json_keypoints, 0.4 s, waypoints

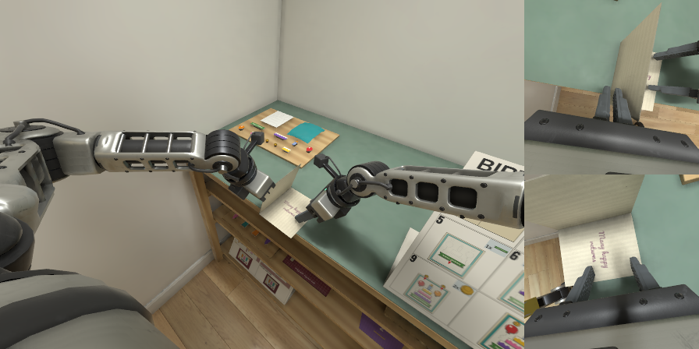R 491 123 866, 10 50 -86, 98 -20 0, 62. L 445 234 911, 45 -13 -88, -22 -97 3, 7. Base. Head 30 42. Camera 111 42 1326, 64 37 -67, 50 -86 0
{"right": {"points": [478.3, 63.0, 969.4, 450.8, 130.9, 865.9, 530.9, 114.2, 866.0]}, "left": {"points": [390.4, 250.0, 1016.9, 441.7, 220.9, 911.5, 447.6, 247.2, 910.5]}, "base": [0.0, 0.0, 0.000], "head": [0.527, 0.736]}

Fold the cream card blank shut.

{"right": {"points": [479.0, 62.1, 963.3, 451.5, 128.8, 859.0, 531.6, 112.3, 859.4]}, "left": {"points": [441.6, 241.3, 1005.3, 462.6, 205.1, 891.9, 469.0, 232.6, 887.9]}, "head": [0.526, 0.735]}
